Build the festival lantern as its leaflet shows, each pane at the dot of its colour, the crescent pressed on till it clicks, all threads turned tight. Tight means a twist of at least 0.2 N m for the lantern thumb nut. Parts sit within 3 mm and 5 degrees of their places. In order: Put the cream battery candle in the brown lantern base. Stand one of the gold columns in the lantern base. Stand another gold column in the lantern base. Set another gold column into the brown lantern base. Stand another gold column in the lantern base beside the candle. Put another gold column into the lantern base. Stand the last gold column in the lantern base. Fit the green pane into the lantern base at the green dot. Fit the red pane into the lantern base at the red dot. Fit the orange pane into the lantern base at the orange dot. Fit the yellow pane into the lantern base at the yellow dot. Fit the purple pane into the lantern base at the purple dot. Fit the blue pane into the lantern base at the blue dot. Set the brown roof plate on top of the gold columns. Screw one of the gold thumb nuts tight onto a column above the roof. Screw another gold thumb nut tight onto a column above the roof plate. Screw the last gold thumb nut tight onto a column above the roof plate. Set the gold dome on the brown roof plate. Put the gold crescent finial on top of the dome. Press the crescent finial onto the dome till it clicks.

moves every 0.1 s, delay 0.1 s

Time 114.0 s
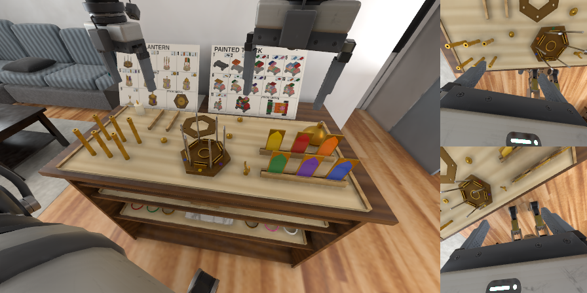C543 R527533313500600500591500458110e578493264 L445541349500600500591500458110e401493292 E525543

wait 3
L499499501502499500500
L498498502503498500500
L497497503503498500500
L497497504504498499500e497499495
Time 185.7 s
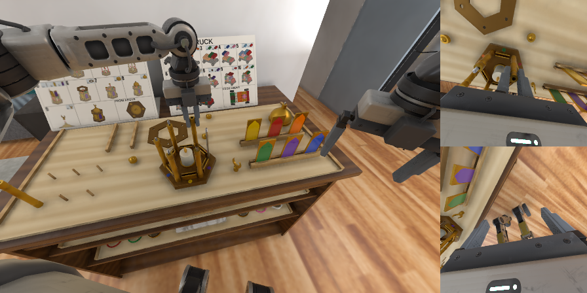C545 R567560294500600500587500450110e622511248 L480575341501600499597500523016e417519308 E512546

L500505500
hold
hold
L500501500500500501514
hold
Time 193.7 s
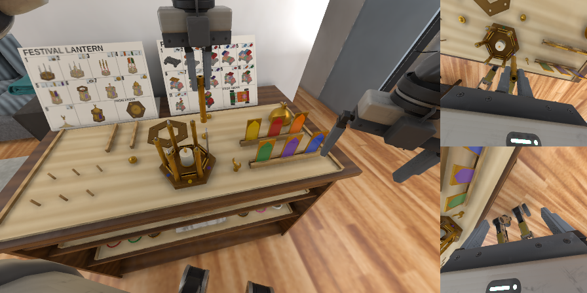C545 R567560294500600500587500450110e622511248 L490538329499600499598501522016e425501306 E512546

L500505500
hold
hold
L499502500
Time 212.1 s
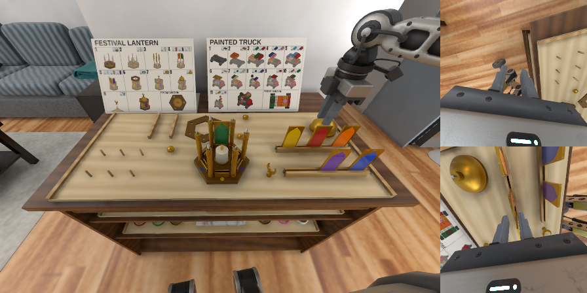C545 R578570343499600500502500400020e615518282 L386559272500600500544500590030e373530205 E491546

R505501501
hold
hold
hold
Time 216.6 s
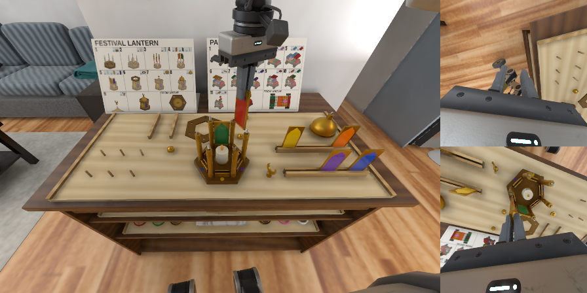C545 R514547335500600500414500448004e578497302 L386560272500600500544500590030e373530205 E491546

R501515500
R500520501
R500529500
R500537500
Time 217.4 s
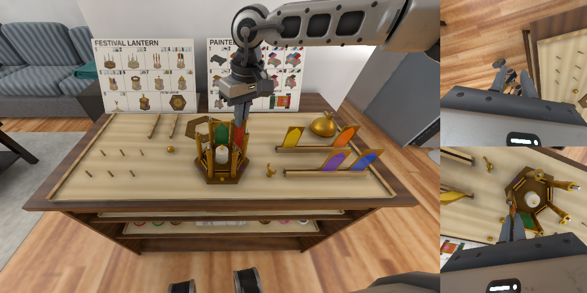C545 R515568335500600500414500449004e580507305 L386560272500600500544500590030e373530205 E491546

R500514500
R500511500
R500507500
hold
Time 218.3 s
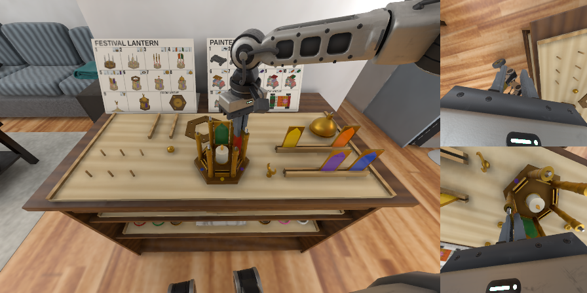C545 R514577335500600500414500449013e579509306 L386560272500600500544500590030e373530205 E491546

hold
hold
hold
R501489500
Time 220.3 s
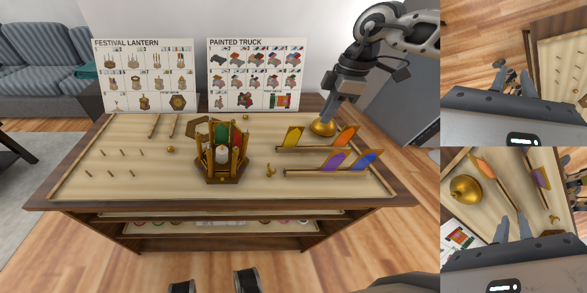C545 R577567341500600500472500404020e616516280 L386560272500600500544500590030e373530205 E491546

R548507504500483500500
R541506504500485499500
R531504503500489499500
R516502501500494500500
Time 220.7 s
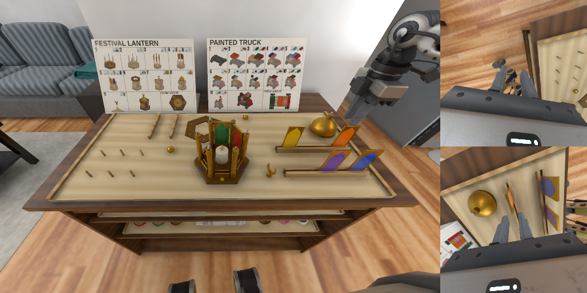C545 R598570343500600500496500400020e620520275 L386560272500600500544500590030e373530205 E491546

R505500500
hold
hold
R499511500
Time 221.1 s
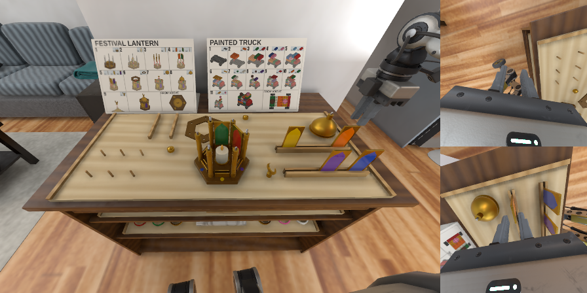C545 R602571343500600500502500400020e621520274 L386560272500600500544500590030e373530205 E491546

R499521500
R500524499
R499521499501500500500
R499513500
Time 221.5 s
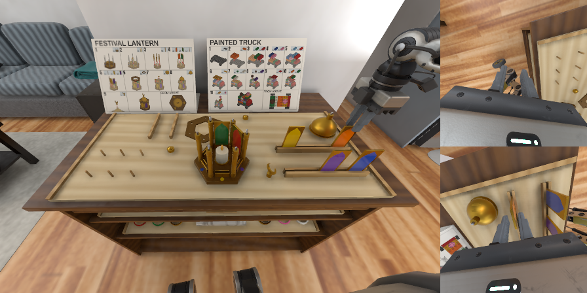C545 R602578343500600499502499400020e621522274 L386560272500600500544500590030e373530205 E491546

hold
R500500500
R500500500500500500486
hold
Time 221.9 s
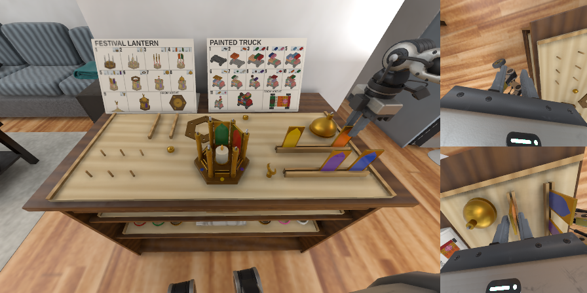C545 R602581343500600500502500400020e621523273 L386560272500600500544500590030e373530205 E491546

hold
R500500500500500500497
hold
hold
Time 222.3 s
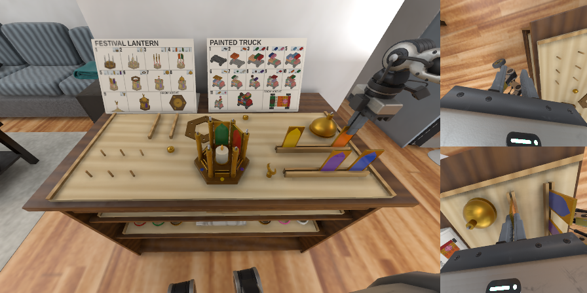C545 R602581343500600500502500400004e621523273 L386560272500600500544500590030e373530205 E491546

R500500500500500500508
hold
hold
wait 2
R500488500
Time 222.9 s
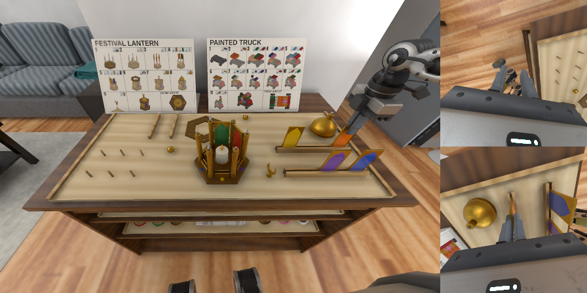C545 R602581343500600500502500400004e621523273 L386560272500600500544500590030e373530205 E491546

R500475500
R500462500e498488501
R498455500
R492452500500499500500
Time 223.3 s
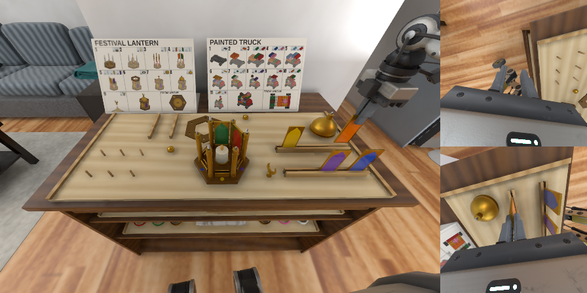C545 R602568343500600500502500400004e621520273 L386560272500600500544500590030e373530205 E491546

R483455498500497500500
R469466498500492500500
R458478497500487500500
R452487497499486500500
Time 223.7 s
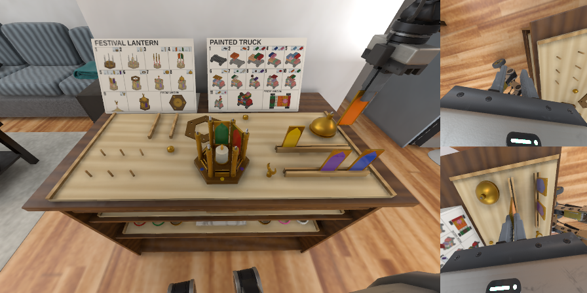C545 R591551342500600501511501401004e618514276 L386559272500600500544500590030e373530205 E491546

R450491497500486500500e486487515
R449493497500486500500
R450493496500487500500
R450493496500487501500
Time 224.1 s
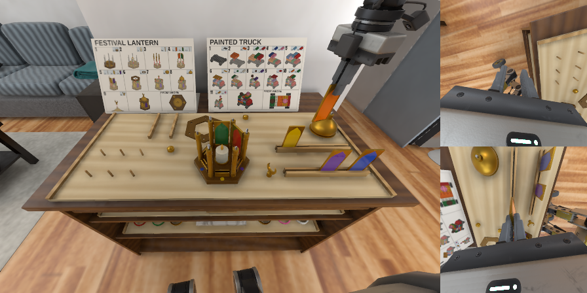C545 R572547341501600500529500404004e612509283 L386559272500600500544500590030e373530205 E491546

R450493497500486501500
R449493497500486500500
R449492497500487500500e472486518
R450492496500487501500e470486517
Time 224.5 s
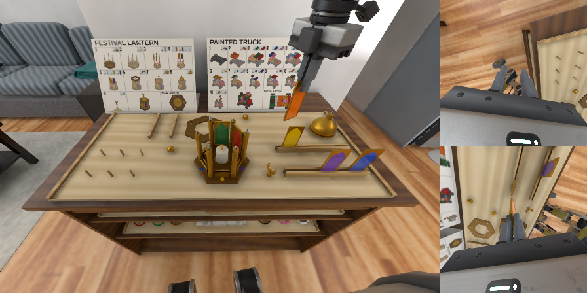C545 R547544339501600500551500414004e602505292 L386559272500600500544500590030e373530205 E491546

R450492496500486501500e469489516
R450493497500486500500e465491516
R450493497500487500500e463491515
R450492497500487500500e461492513
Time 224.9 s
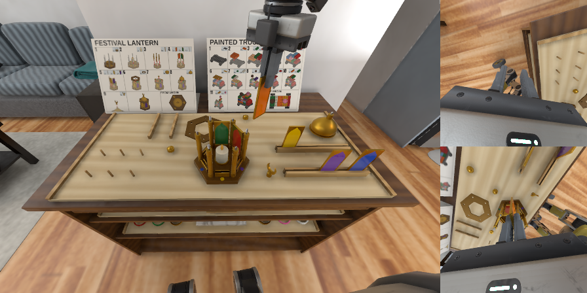C545 R524540337500600500568500426004e587499299 L386560272500600500544500590030e373530205 E491546

R450492496500487501500e459493511
R450493496500487501500
R451495497501487500500
R457506497501488500500
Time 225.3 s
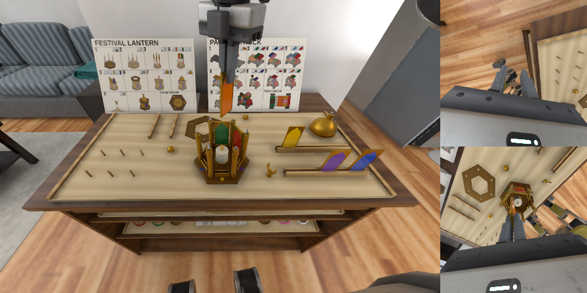C545 R502537336500600500581500442004e568496304 L386560272500600500544500590030e373530205 E491546

R465519498500490501500
R481523499
R494521500500499500500
R500513500
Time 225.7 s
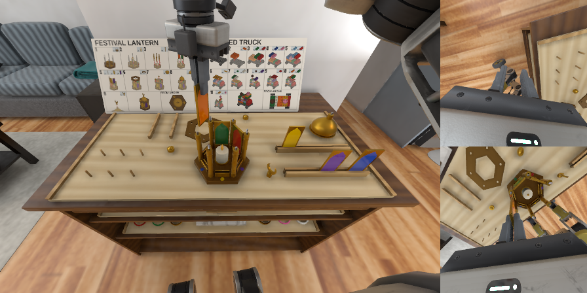C545 R490545335500600500587500451004e556499307 L386560272500600500544500590030e373530205 E491546

hold
hold
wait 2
R500504500
R500509500
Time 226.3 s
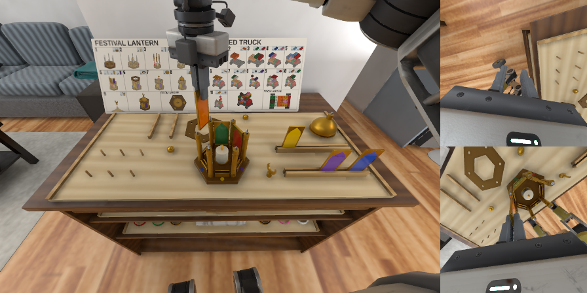C545 R490547335500600500587500451004e556501307 L386560272500600500544500590030e373530205 E491546

R500515501
R500521501
R500530500
R500536500e503513504
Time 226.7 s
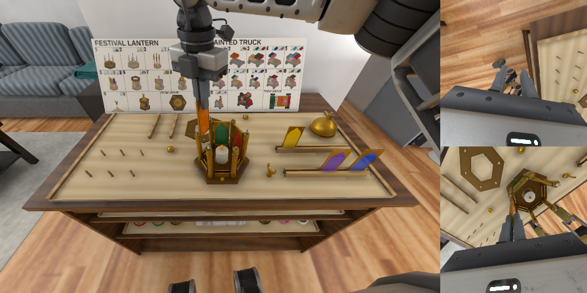C545 R490555335500600500587500451004e557504308 L386560272500600500544500590030e373530205 E491546

R500537500
R500533500
R500525500
R500518500
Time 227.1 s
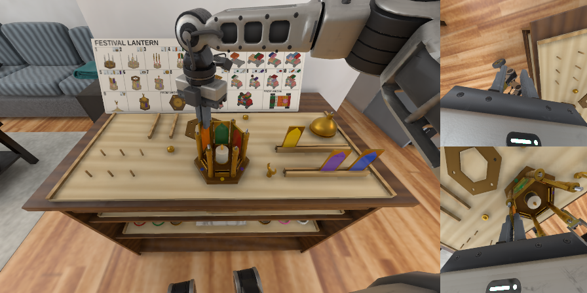C545 R490571335500600500587500451004e558510310 L386559272500600500544500590030e373530205 E491546

R500514500
R500512500
R500507499
hold
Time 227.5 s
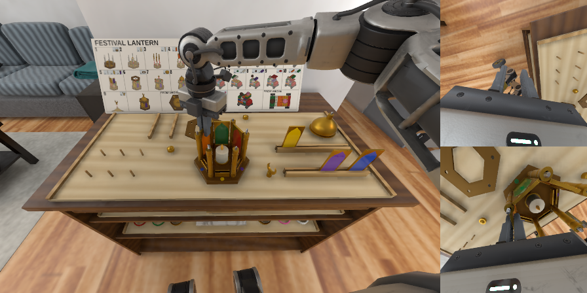C545 R490576335500600500587500451004e558513311 L386559272500600500544500590030e373530205 E491546

R500501500
hold
R500501500499500500516
hold
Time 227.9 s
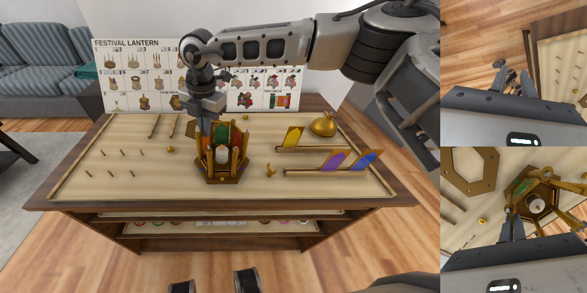C545 R490576335500600500587500451005e558514311 L386559272500600500544500590030e373530205 E491546

R500501500500500500500
hold
hold
hold
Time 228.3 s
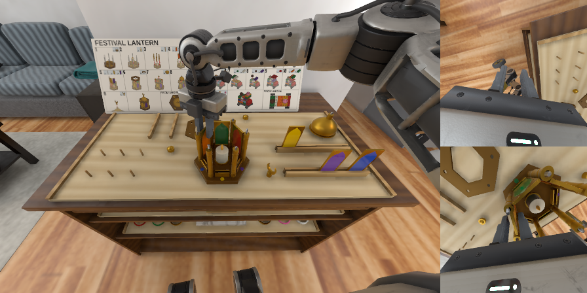C545 R490577335500600500587500451020e558514311 L386559272500600500544500590030e373530205 E491546

R500489500
R501477500
R505465500
R512461501500503500500
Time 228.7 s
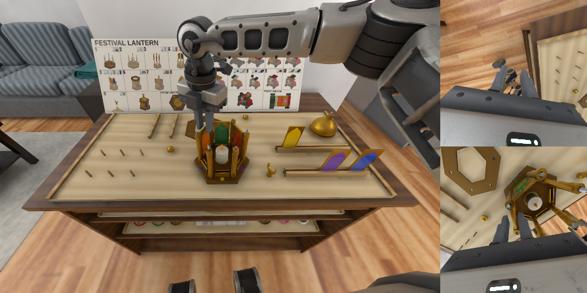C545 R490570335500600500587500451020e558512311 L386559272500600500544500590030e373530205 E491546

R527473503500512500500
R542490505500520500500e535491493
R549500506500522500500e541496491
R550503505500522500500e541500489
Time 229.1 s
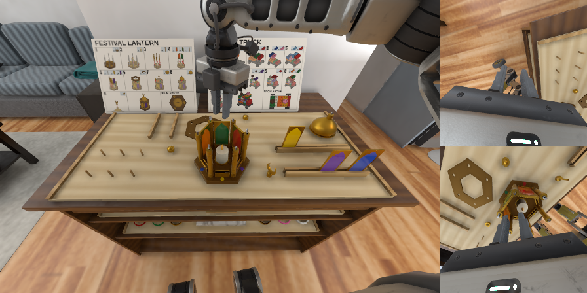C545 R504560337499600500575501434020e568506308 L386560272500600500544500590030e373530205 E491546

R550505505499522499500e540502487
R550504505499521499500
R550505505500521500500
R550505505500522500500
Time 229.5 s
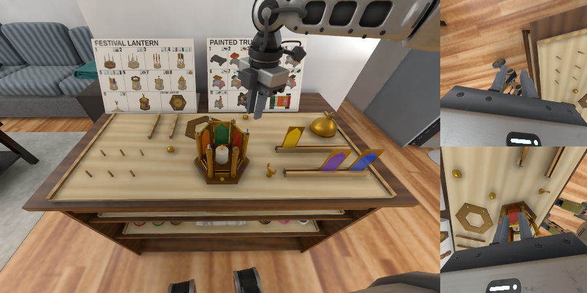C545 R526562339500600500549500413020e586506302 L386560272500600500544500590030e373530205 E491546

R550505506500522499500
R549505506500521499500
R548506505500521500500
R544508504500520500500e522505482
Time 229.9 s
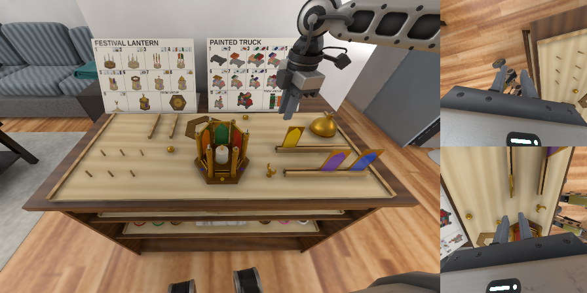C545 R548565341500600500518500402020e601510294 L386560272500600500544500590030e373530205 E491546

R529513503500513499500
R513515502
R504511501
R501504500500500500500
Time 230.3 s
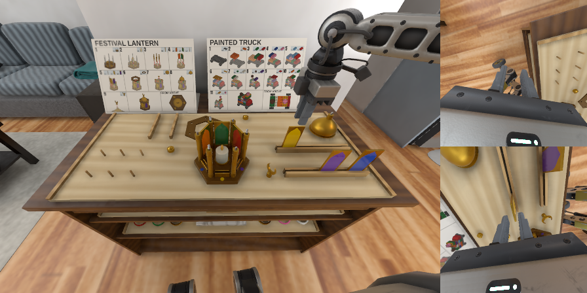C545 R559570343500600500502500400020e608513289 L386560272500600500544500590030e373530205 E491546

hold
hold
R500510500
R500520500
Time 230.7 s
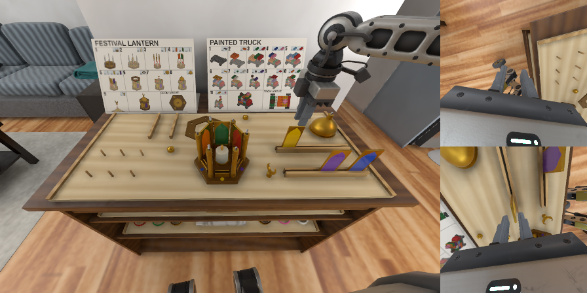C545 R559571343500600500502500400020e608513289 L386560272500600500544500590030e373530205 E491546

R501524500
R500521500
R500513500
hold
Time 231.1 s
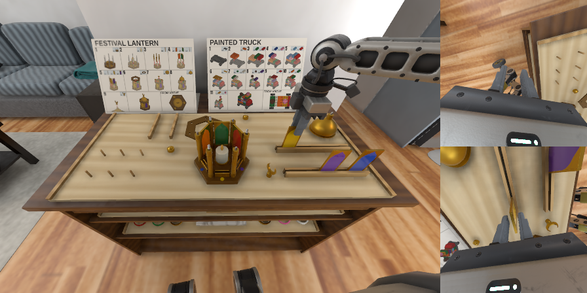C545 R559580343500600500502500400020e608517290 L386560272500600500544500590030e373530205 E491546

hold
R500500500500500500486
hold
hold
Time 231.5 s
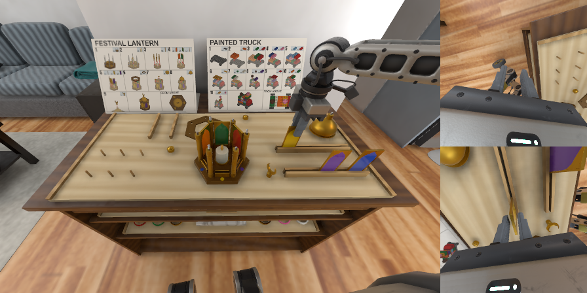C545 R559581343500600500502500400018e608517290 L386560272500600500544500590030e373530205 E491546

hold
hold
R500500500500500500497
hold
hold
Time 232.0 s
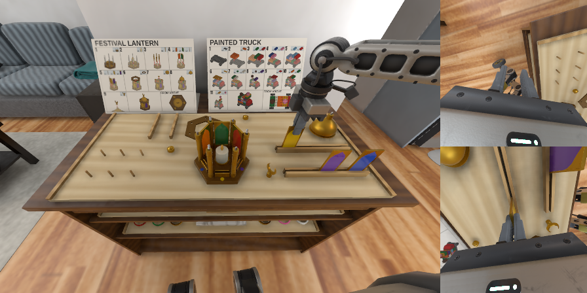C545 R559581343500600500502500400004e608517290 L386560272500600500544500590030e373530205 E491546

R500488500500500500508
R500474500
R500461500
R499453500e497481497
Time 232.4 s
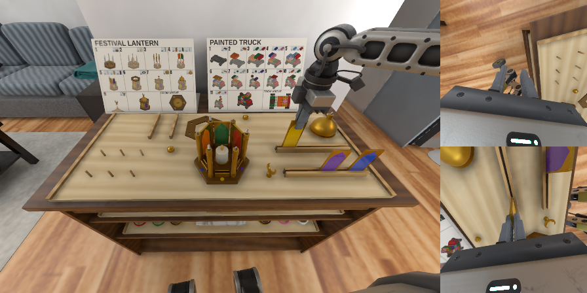C545 R559576343500600500502500400004e608515289 L386560272500600500544500590030e373530205 E491546

R497449499
R493450496
R481458491
R469467485
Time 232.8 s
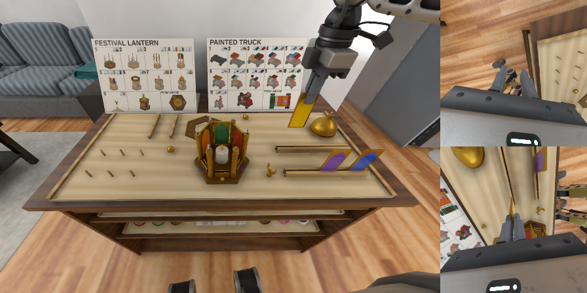C545 R557551341500600500502500400004e606507289 L386560272500600500544500590030e373530205 E491546

R460478480
R456487478e482485508
R455491477e479484509
R454491477e477485509
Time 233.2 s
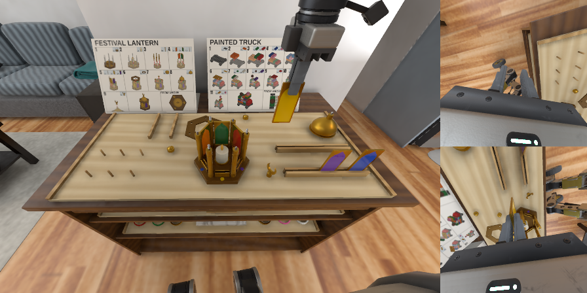C545 R539543332501600500502500400004e599500292 L386560272500600500544500590030e373530205 E491546

R454491477e474486509
R455491477e471486509
R455490477e469485508
R455492478499500501500e468486507
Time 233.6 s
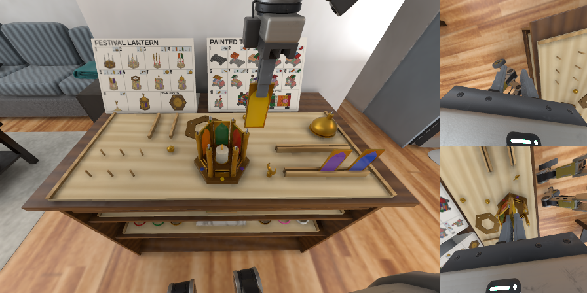C545 R519538322501600500502500400004e587493296 L386559272500600500544500590030e373530205 E491546

R460504481
R467517484
R481523490
R494522497
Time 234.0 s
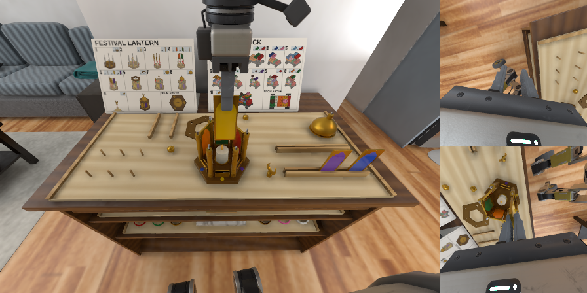C545 R503542314500600500502500400004e574490299 L386560272500600500544500590030e373530205 E491546

R500514500
hold
hold
hold
R501503501
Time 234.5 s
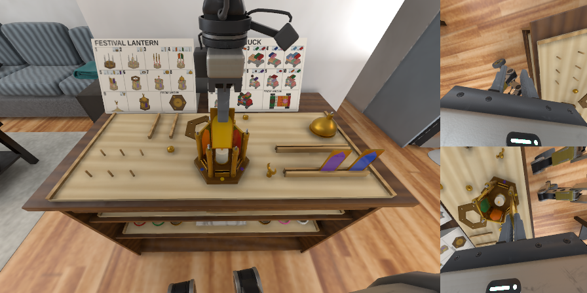C545 R502547313500600500502500400004e573492301 L386560272500600500544500590030e373530205 E491546

R502508501
R501516500
R500522500
R500530500
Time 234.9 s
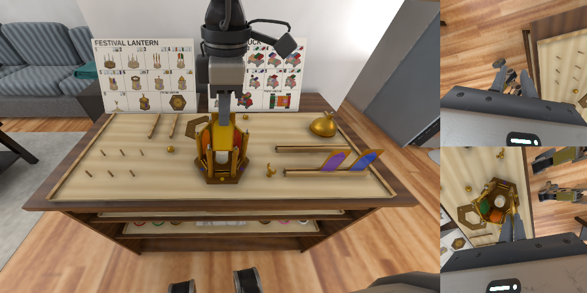C545 R503551314500600500502500400004e574494302 L386560272500600500544500590030e373530205 E491546

R500536500e498511506
R500537500
R500533500501500500500
R500525500
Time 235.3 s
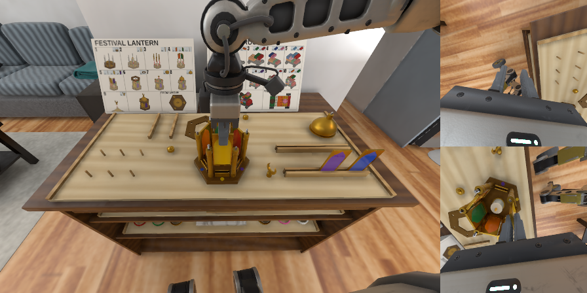C545 R503566314500600499502499400004e573499304 L386560272500600500544500590030e373530205 E491546

R500517500
R500513500
R500512500
R500507500
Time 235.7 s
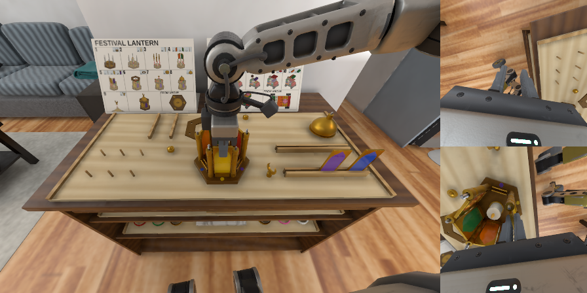C545 R503575314500600500502500400004e573503306 L386560272500600500544500590030e373530205 E491546

R500502500
hold
hold
R500500500500500500516
hold
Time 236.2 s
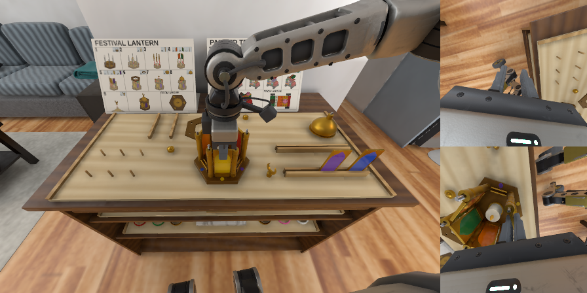C545 R503577314500600500502500400004e572504306 L386560272500600500544500590030e373530205 E491546

hold
hold
hold
hold
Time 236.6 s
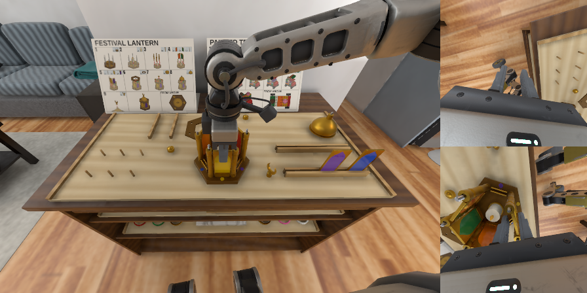C545 R503577314500600500502500400020e572504306 L386560272500600500544500590030e373530205 E491546

hold
R500489500
R501476500
R506465501
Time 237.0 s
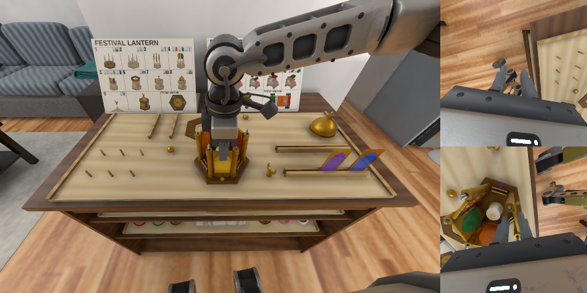C545 R503573314500600500502500400020e573503306 L386560272500600500544500590030e373530205 E491546

R515462501
R531475501e530491485
R545493502e541501483
R551504503e545509481
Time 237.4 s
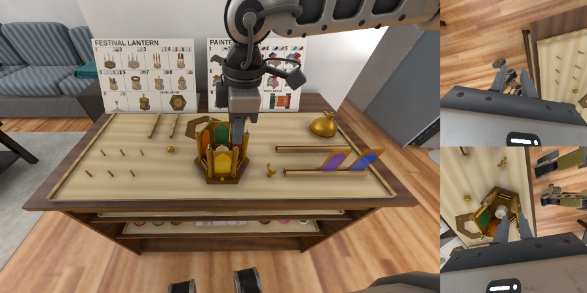C545 R510561314500600501502501400020e581498301 L386560272500600500544500590030e373530205 E491546

R552508503e544514479
R551508502e543516476
R551508502e540517473
R552508503e536518471
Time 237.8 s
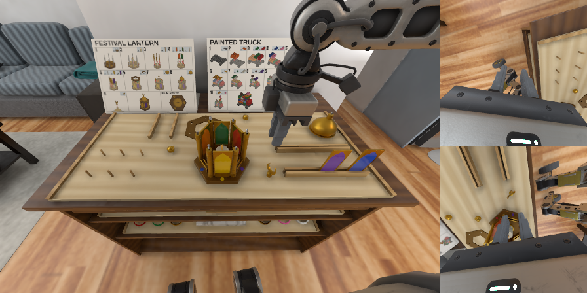C545 R536564315500600500502500400020e601504292 L386560272500600500544500590030e373530205 E491546

R552508503e534521469
R551507503e530521468
R551508502e526520467
R551507503
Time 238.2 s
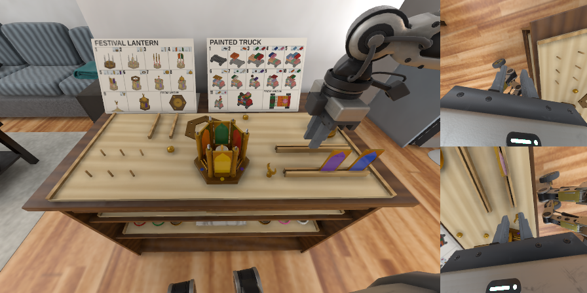C545 R559567317500600500502500400020e617513278 L386560272500600500544500590030e373530205 E491546

R549507503
R542506502
R531505501
R517503501
